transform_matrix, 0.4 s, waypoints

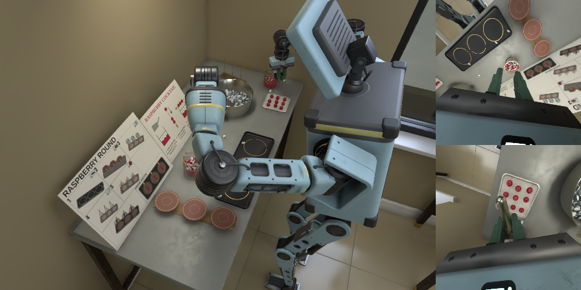R 340 -457 1005, -15 0 -99, 82 56 -13, 15. L 438 182 1187, 0 -1 -100, 71 70 0, 25. Base. Camera 81 900 1970, 27 -62 -74, -91 -42 1
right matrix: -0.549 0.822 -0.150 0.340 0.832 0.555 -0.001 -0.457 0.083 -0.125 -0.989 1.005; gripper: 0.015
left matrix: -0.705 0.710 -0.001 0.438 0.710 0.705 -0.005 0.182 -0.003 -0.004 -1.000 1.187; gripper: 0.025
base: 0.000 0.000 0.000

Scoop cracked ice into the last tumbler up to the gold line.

right matrix: -0.538 0.814 -0.220 0.345 0.814 0.569 0.115 -0.463 0.218 -0.117 -0.969 1.015; gripper: 0.000
left matrix: -0.709 0.705 0.000 0.439 0.705 0.709 -0.004 0.182 -0.002 -0.003 -1.000 1.187
